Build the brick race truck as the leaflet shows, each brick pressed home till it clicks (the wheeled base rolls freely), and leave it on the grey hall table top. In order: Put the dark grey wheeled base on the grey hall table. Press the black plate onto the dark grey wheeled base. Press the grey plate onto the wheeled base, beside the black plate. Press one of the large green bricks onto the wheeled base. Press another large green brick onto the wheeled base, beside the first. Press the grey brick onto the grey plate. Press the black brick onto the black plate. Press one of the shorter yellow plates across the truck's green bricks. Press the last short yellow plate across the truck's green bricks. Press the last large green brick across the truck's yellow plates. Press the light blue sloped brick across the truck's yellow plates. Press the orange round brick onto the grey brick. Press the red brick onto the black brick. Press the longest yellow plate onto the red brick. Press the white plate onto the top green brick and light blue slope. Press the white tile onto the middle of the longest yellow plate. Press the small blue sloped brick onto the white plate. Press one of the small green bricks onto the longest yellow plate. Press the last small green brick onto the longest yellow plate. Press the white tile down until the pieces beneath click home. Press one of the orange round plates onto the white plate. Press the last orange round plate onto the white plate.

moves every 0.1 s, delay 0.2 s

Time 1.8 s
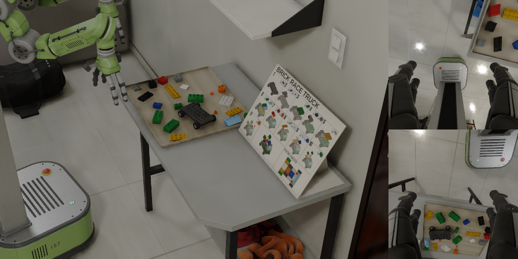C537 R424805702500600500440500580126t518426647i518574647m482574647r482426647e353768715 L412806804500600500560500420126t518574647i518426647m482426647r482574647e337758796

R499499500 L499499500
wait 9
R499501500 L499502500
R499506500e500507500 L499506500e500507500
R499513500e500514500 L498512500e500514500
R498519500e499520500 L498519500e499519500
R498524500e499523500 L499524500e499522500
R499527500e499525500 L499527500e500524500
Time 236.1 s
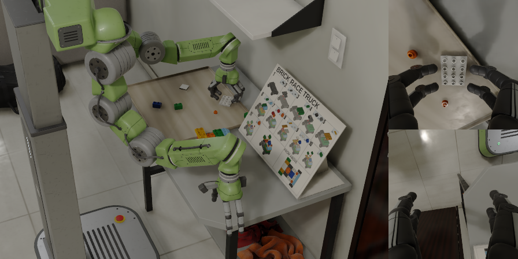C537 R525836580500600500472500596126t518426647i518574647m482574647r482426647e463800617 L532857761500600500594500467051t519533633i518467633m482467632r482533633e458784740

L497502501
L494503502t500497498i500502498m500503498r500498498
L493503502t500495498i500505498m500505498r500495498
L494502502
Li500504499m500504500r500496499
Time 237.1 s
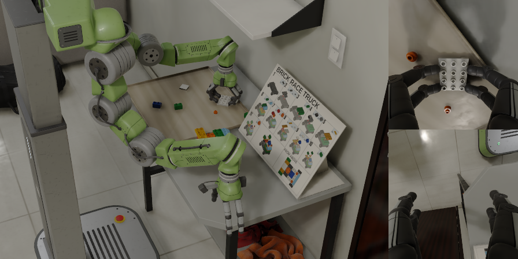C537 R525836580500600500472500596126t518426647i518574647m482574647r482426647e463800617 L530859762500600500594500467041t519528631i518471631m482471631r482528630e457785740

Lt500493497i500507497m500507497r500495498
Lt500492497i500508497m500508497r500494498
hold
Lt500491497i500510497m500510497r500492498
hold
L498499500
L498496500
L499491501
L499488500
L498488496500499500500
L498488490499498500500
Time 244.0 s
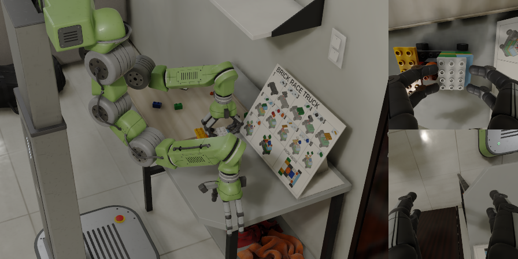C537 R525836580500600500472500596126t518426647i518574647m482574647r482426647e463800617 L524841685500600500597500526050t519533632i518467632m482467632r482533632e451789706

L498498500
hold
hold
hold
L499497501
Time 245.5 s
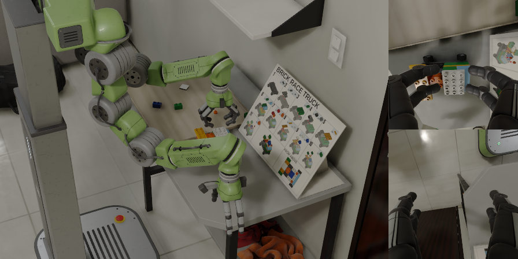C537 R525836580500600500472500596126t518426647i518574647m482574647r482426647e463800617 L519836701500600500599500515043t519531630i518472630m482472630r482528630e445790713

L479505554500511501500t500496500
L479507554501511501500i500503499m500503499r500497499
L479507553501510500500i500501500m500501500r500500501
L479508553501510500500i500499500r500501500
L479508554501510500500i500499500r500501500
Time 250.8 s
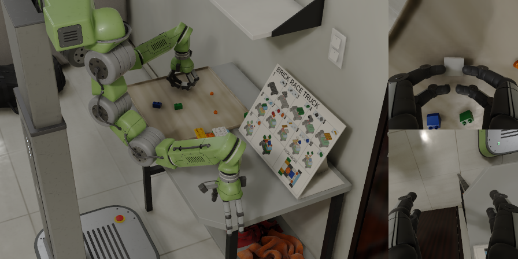C537 R525836580500600500472500596126t518426647i518574647m482574647r482426647e463800617 L487854781500600500593500464025t519521631i518480631m482488628r482512628e423798739

L509483458499474500500i500505498m500498501r500502501
L511481450499468500500t500497498
L511482446499465500500i500504498m500498501r500502501
L511484445500464500500t500498499
L512486445499465500500
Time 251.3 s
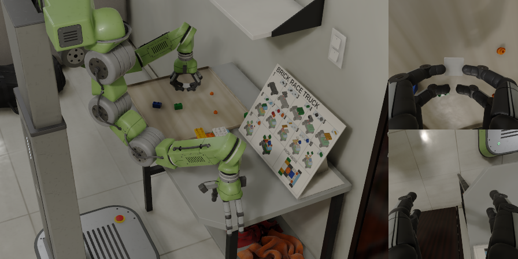C537 R525836580500600500472500596126t518426647i518574647m482574647r482426647e463800617 L492845762500600500600500507025t519521631i518480631m482487629r482513629e422798731

L512488445499465500500t500497499i500505498
L512490445499465500500m500501500
L512492445499465500500r500499500
L512492445499464500500i500506498
L511493446499464500500e515496485
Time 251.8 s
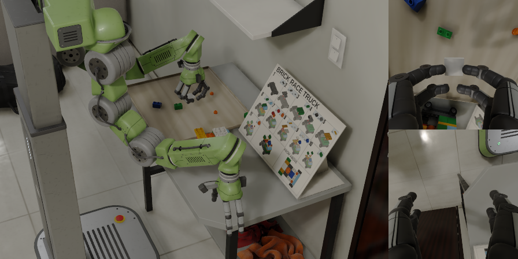C537 R525836580500600500472500596126t518426647i518574647m482574647r482426647e463800617 L499839732500600501575499566025t519521631i518480631m482486629r482514629e426799724

L511495446499465500500i500505498e515493483
L511496446499465500500e516495482
L511497445499464500500m500499500r500501500e517497480
L511498447499465499500i500504498
L510499455499471499500
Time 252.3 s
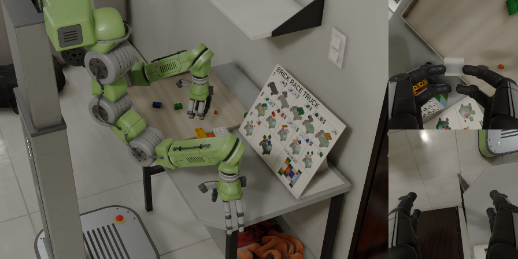C537 R525836580500600500472500596126t518426647i518574647m482574647r482426647e463801617 L506836703500600501519499598025t519521631i518480631m482487629r482513629e435797714

L507499465498477499500
L504500477499484500500
L502500487499490500500i500505498m500501500r500499500
L501500494
L499499499499499499500
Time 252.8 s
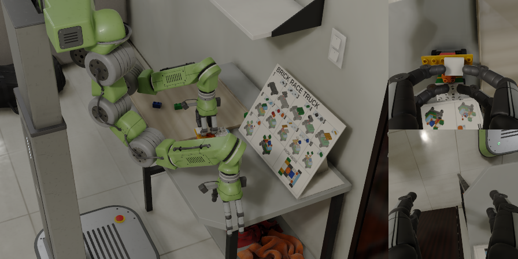C537 R525836580500600500472500596126t518426647i518574647m482574647r482426647e463801617 L510837683499600501476499597025t519521631i518480631m482486629r482514629e441796707

hold
L499499501
Li500504498m500499500r500501500
L499500500501501498500
L499501500501501496500
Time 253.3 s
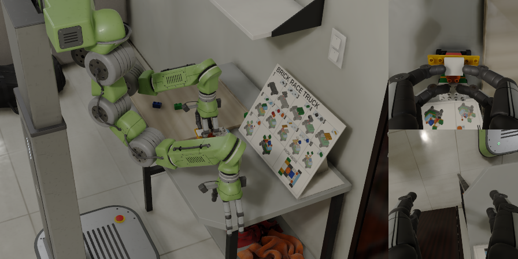C537 R525836580500600500472500596126t518426647i518574647m482574647r482426647e463801617 L511837682500600500474500596025t519521631i518480631m482487629r482513629e441796707

L499501500
L499502500i500505498
L499502500m500501500r500499500
L499502500
L499501500
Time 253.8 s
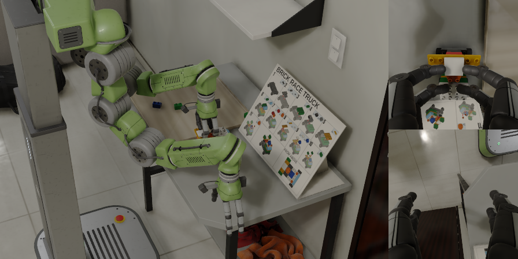C537 R525836580500600500472500596126t518426647i518574647m482574647r482426647e463801617 L511838682504600501474500597025t519521631i518480631m482486629r482514629e439798707

L499501501
L498502501
L498503501m500499500r500501500
L498505501i501504498
L498508501
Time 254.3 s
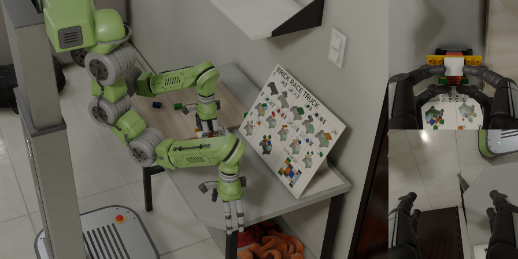C537 R525836580500600500472500596126t518426647i518574647m482574647r482426647e463801617 L511839682504600500474500597025t519521631i518480631m482487629r482513629e439798707

L497509501i501505499
L497509501t499496499i501507498m500502499r500498499
L498508501
L498508501
hold
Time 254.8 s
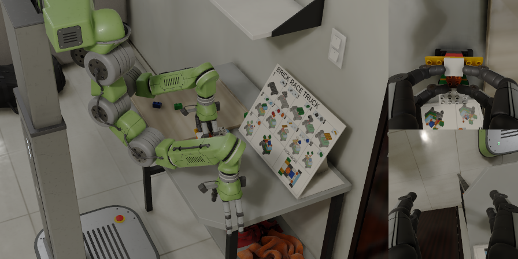C537 R525836580500600500472500596126t518426647i518574647m482574647r482426647e463801617 L511840682504600500474501597026t519522630i518480630m482487629r482513629e439799707

hold
hold
hold
hold
L497505501t500498500i500503500
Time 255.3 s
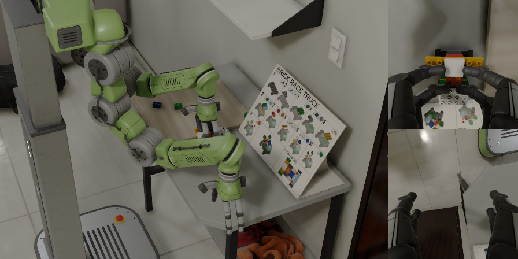C537 R525836580500600500472500596126t518426647i518574647m482574647r482426647e463801617 L511840682503600500474501597026t518522629i518480630m482488629r482512629e439799707

L498502501t501500500i500501500
L499500501t500501500i500499500m500499500r500501500
L499498501t500502500i500498500m500498500r500502500
Lt500503500i500497500m500497500r500503500
L498497500t500504500i500496500m500496500r500504500
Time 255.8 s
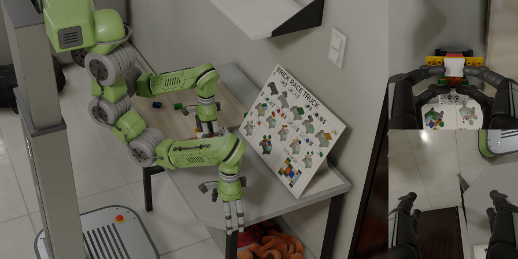C537 R525836580500600500472500596126t518426647i518574647m482574647r482426647e463801617 L511840682503600501474500597027t518523629i518480630m482487629r482513629e439799707

Lt500505501i500494501m500489501r500511501
Lt500502501i500496501m500489502r500511502
hold
Lm500495501r500505501
L499499501t500499500
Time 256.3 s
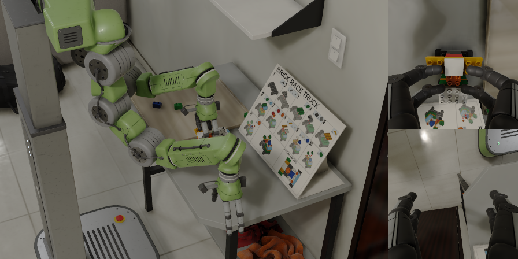C537 R525836580500600500472500596126t518426647i518574647m482574647r482426647e463801617 L511839682504600501474500597037t518527630i518474630m482476630r482524630e439799707

hold
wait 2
L499497500
L499495500
L499492500
L499490501t500502500i500498500m500498500r500502500
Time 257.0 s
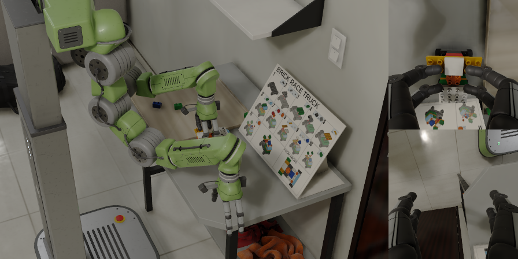C537 R525836580500600500472500596126t518426647i518574647m482574647r482426647e463801617 L511838682504600500474500597036t518526630i518474631m482474630r482526630e439798707

L496491505500499500500
L493495510500497500500
L488498518500493500500
L483500527500489500500
L477503537499485501500
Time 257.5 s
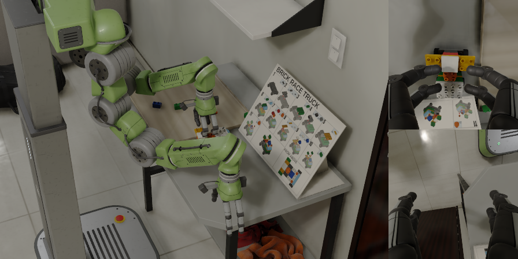C537 R525836580500600500472500596126t518426647i518574647m482574647r482426647e463801617 L508835686504600501470500595040t518528630i518472631m482472631r482528630e437798709

Re501501500 L473505544499482501500e470503520
L470506547500481501500
L470506548500481501500
L470509548500481501500
L471509548500480501500
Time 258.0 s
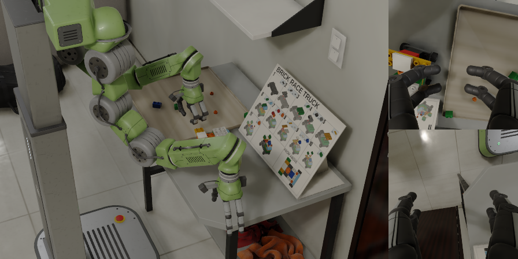C537 R525836580500600500472500596126t518426647i518574647m482574647r482426647e463801617 L494837708503600500441502581040t518528630i518472631m482472631r482528630e421802718

L470510548500480501500
L470510548500480501500
L470511548500481501500
L470512548501481501500
L470512549501480502500
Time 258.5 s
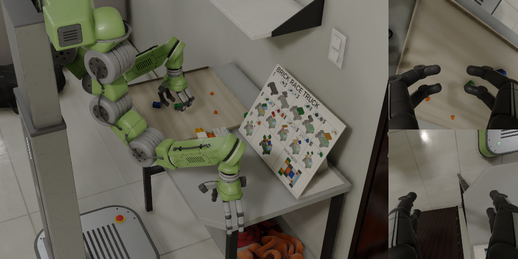C537 R525836580500600500472500596126t518426647i518574647m482574647r482426647e463801617 L477843736502600499415502552040t518528630i518472631m482472631r482528630e406806723

L471512547501481502500
L475511541500484501500
L480509532501487501500
L486506522501491501500
L492504513501495500500
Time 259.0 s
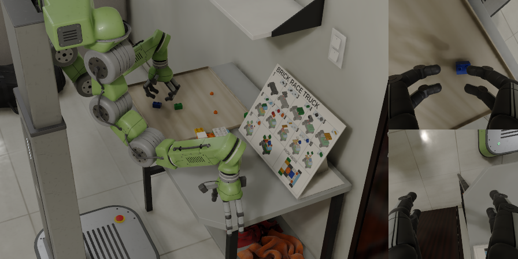C537 R525836580500600500472500596126t518426647i518574647m482574647r482426647e463801617 L465848755500600499404501526040t518528630i518472631m482472631r482528630e399809723

L496502506
hold
hold
hold
L499503500500499500500
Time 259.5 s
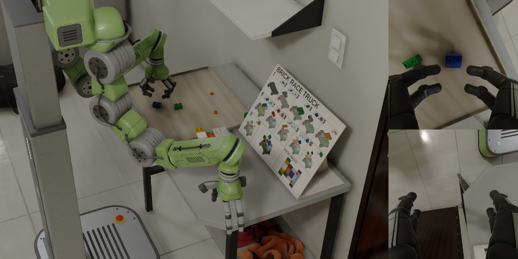C537 R525836580500600500472500596126t518426647i518574647m482574647r482426647e463801617 L463849759500600500402500522040t518528630i518472631m482472631r482528630e399809723

L498507500500498500500
L498511500
L499512500
L499510500
L499508500t500496500i500503500m500503500r500497500
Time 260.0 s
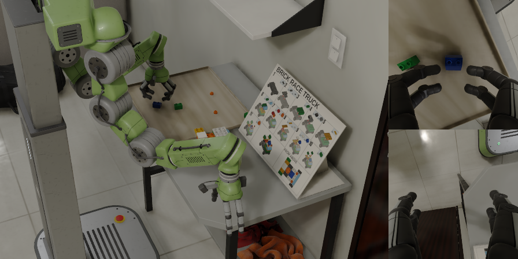C537 R525836580500600500472500596126t518426647i518574647m482574647r482426647e463801617 L463854759500600500402500520040t518528630i518472631m482472631r482528630e398810722

L499505500t500493500i500508500m500508500r500492500
L499503500t500494500i500511500m500511500r500489500
Li500505500m500505500r500495500
Li500505500m500505500r500495500
Lt500502499i500502498m500501499r500499499
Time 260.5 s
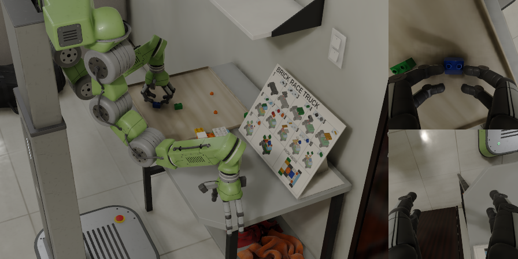C537 R525836580500600500472500596126t518426647i518574647m482574647r482426647e463801617 L463856759500600500402500520027t518522631i518479631m482481631r482519631e397811722

Lt500500499i500505498m500503498r500497498
hold
Lt500496500i500506499m500505499r500495499
Lt500495499
hold
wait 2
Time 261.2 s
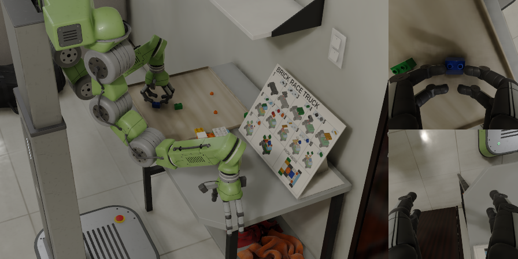C537 R525836580500600500472500596126t518426647i518574647m482574647r482426647e463801617 L463856759500600500402500520026t518523630i518481630m482486629r482514629e397811722

L499497500i500506498
L499492500
L499485500
L500480500
L502482497500502500500
L506488492500504500500
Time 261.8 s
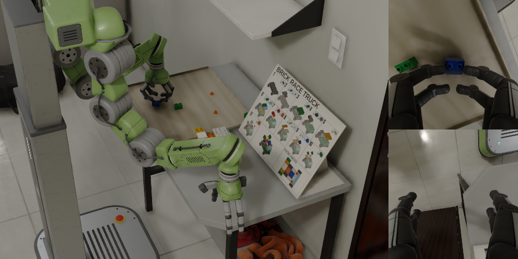C537 R525836580500600500472500596126t518426647i518574647m482574647r482426647e463801617 L463851759500600500402500520025t518522631i518481631m482487629r482513629e398810722

L513491484500507500500
Re500501500 L520490476500510500500e510491503
Re500502500 L528488466500515500500e515486503
L534487459500518500500
L537487455499519500500
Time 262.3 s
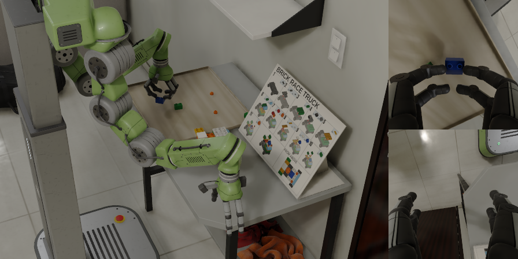C537 R525835580500600500472500596126t518426647i518574647m482574647r482426647e463801617 L470845750500600500405500532025t518522631i518481631m482487629r482513629e403805724

L538487456499519499500
L538488455499520499500
L537489455499520499500
L537489455499520499500
L537490456499520500500
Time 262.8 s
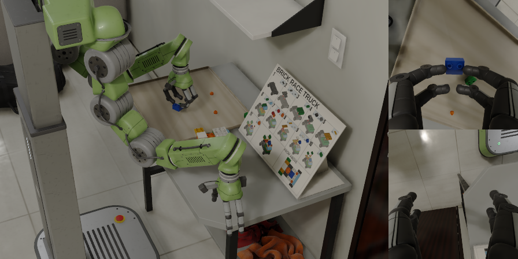C537 R525836580500600500472500596126t518426647i518574647m482574647r482426647e463801617 L490839727499600501423499564025t518522631i518481631m482487629r482513629e420801722

L538491456499519500500
L538491456499519499500
L538491455499520499500
L536492457499519499500
L531493463499516499500
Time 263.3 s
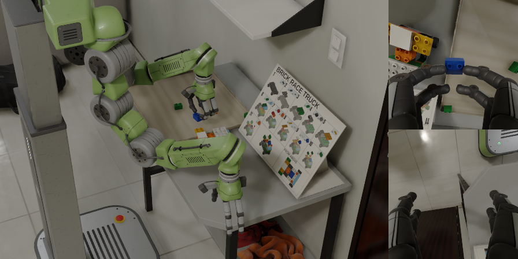C537 R525836580500600500472500596126t518426647i518574647m482574647r482426647e463801617 L511835703499600501450499587025t518522631i518481631m482487629r482513629e441793714

L525494471499513498500
L516496481499509498500
L509498489499505499500
L504499496499503499500
hold
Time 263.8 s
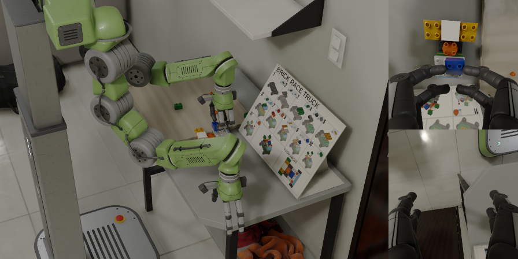C537 R525836580500600500472500596126t518426647i518574647m482574647r482426647e463801617 L525832687499600501473499596025t518522631i518481631m482487629r482513629e453786706

hold
hold
hold
hold
hold
L498499501
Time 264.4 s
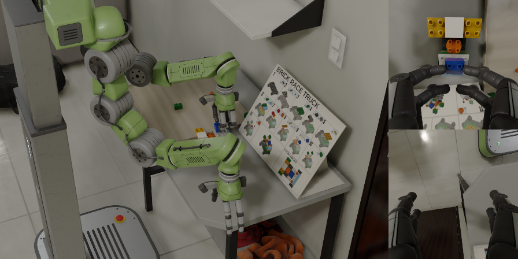C537 R525836580500600500472500596126t518426647i518574647m482574647r482426647e463801617 L526832686500600500474500597025t518522631i518481631m482487629r482513629e453786706

hold
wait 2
L499503500499499502500
L499507499498499504500
L499506500
L499503500
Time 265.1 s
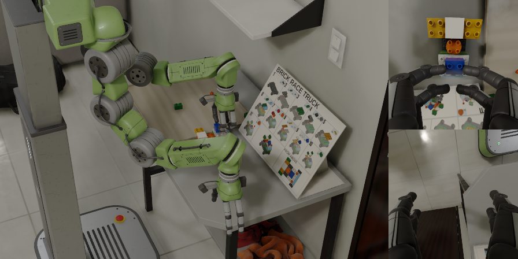C537 R525836580500600500472500596126t518426647i518574647m482574647r482426647e463801617 L525834686497600499473501596025t518522631i518481631m482487629r482513629e454785707

L499502500
hold
L499501501
L499501501
L499502500
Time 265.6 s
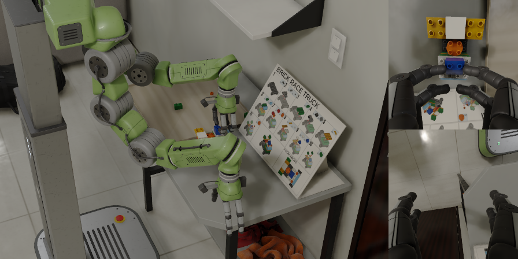C537 R525836580500600500472500596126t518426647i518574647m482574647r482426647e463801617 L526835686496600498474501596025t518522631i518481631m482487629r482513629e454786707

L498503500
L497506501
L497508501
L497510501
L497510501
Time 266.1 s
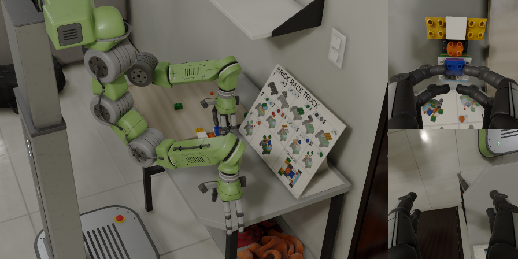C537 R525836580500600500472500596126t518426647i518574647m482574647r482426647e463801617 L526837686497600498473501596025t518522630i518481630m482487629r482513629e454786707

hold
L497508502
hold
hold
hold
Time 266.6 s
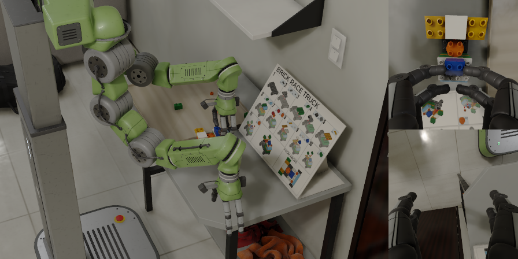C537 R525836580500600500472500596126t518426647i518574647m482574647r482426647e463801617 L526837686497600498473501596026t518523629i518481629m482487629r482513629e454786707

L497504501t500498500i500503500
L498501501t500501500i500501500
Li500499500m500499500r500501500
L498500501t500502500i500498500m500498500r500502500
Lt500503500i500497500m500497500r500503500
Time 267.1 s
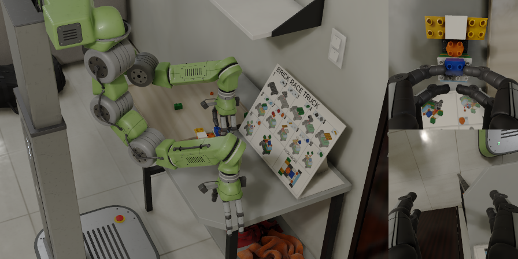C537 R525836580500600500472500596126t518426647i518574647m482574647r482426647e463801617 L526837686496600498473501596026t518523629i518481629m482487629r482513629e454786707

Lt500503500i500496500m500496500r500504500
Lt500504501i500493501m500490501r500510501
Lt500501501m500490501r500510501
L499498500i500497501m500492501r500508501
Lt500499501m500495501
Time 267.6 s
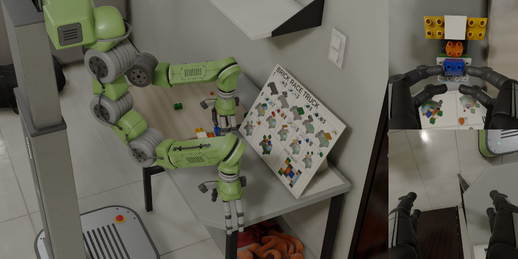C537 R525836580500600500472500596126t518426647i518574647m482574647r482426647e463801617 L525837686496600498473501596037t518527630i518474630m482479629r482522629e454786707

Lr500502501
hold
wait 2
L499497501
L499494501
L499490501
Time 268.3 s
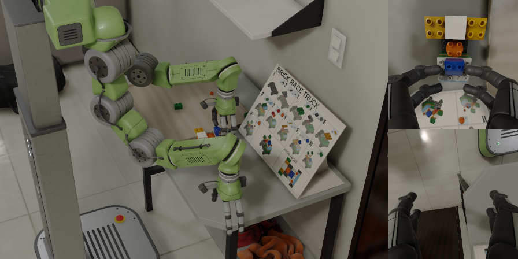C537 R525836580500600500472500596126t518426647i518574647m482574647r482426647e463801617 L525837686496600498473501596037t518527631i518473630m482474630r482526631e454786707

L498487501t500496500i500502500m500503500r500497500
L497489504t500494500i500505500m500505500r500495500
L494494509
L489499517i500505500m500504500r500496500
L484502526t500502500i500501500m500501500r500499500
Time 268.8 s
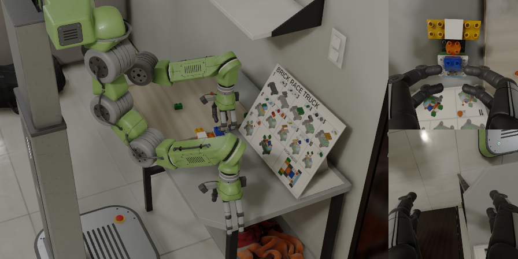C537 R525836580500600500472500596126t518426647i518574647m482574647r482426647e463801617 L524832687497600498474501596028t518521631i518477630m482478630r482522631e453785708

L478505537500500499500t500500499i500504499m500504499r500496499
L474507544t500499500i500501500m500501500r500499500
L472510546501501500500t500499499i500503499m500503499r500497499
L472511547501501500500t500499501i500500501m500500501r500501501
L473512547
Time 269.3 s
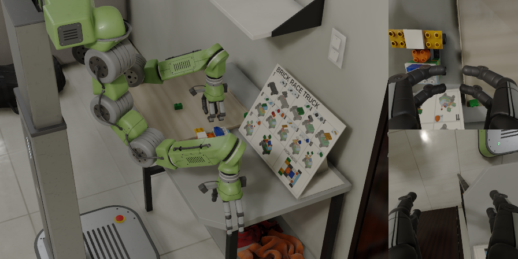C537 R525836580500600500472500596126t518426647i518574647m482574647r482426647e463801617 L513835707498600498474501597024t518521630i518480630m482481630r482519630e440793717

L473513547501500500500m500499501
L473514547
L472514547501501500500
L472515547
L473515546501500499500
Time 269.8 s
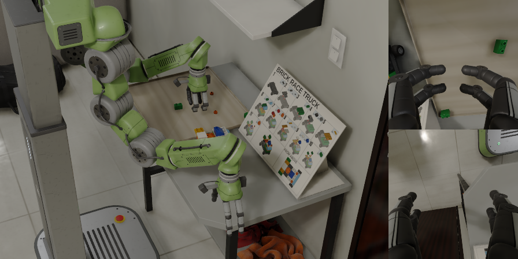C537 R525836580500600500472500596126t518426647i518574647m482574647r482426647e463801617 L499842732499600499475501597024t518520631i518480631m482480631r482520631e425800725

L477513539
L482511530
L488508520
L493505513
L496502506501500500500
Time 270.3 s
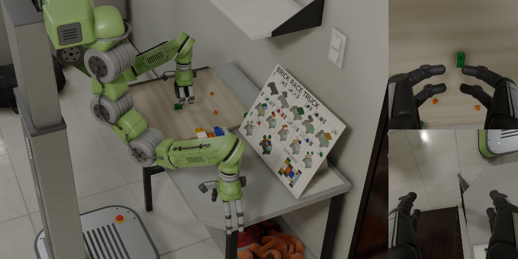C537 R525836580500600500472500596126t518426647i518574647m482574647r482426647e463801617 L488849750500600499475501597024t518520631i518480631m482480631r482520631e416803728

hold
hold
L499503500
L499508501
L499511501500501500500
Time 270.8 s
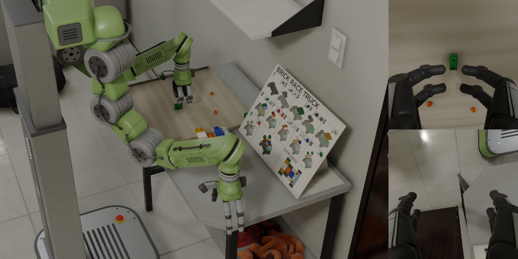C537 R525836580500600500472500596126t518426647i518574647m482574647r482426647e463801617 L487850752500600500475500597024t518520631i518480631m482480631r482520631e416803728

L499511501
L499510500
L499508500t500496500i500503500m500503500r500497500
L499505500t500494500i500505500m500505500r500495500
L499502500i500505500m500505500r500495500
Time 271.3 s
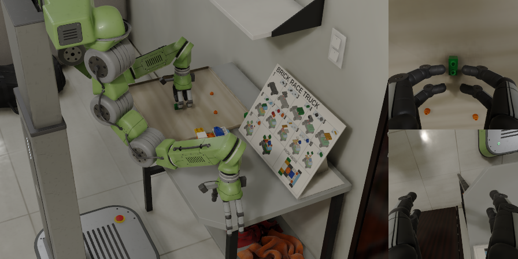C537 R525836580500600500472500596126t518426647i518574647m482574647r482426647e463801617 L487856752500600500476500597023t518520631i518480631m482481631r482520631e415805728

L499501500t500496500i500505500m500505500r500494500
Lt500497500i500505500m500505500r500494500
Li500505500m500505500r500494500
Lt500502500i500500499m500505500r500494500
Lt500502499i500500499m500505499r500494499
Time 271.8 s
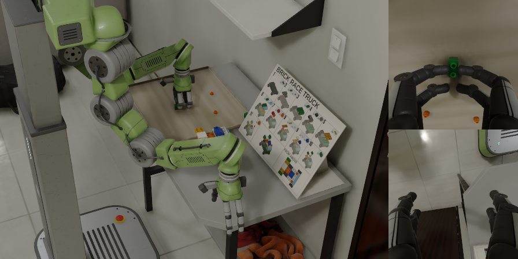C537 R525836580500600500472500596126t518426647i518574647m482574647r482426647e463801617 L487856752500600500476500597011t518514631i518486631m482488631r482511631e415805728

L499500501m500505500r500494499
Lm500505500
Lt500497499i500503499m500502499r500498499
Lt500495498i500506498m500504497r500496497
Lt500494500i500505500m500503499r500498499
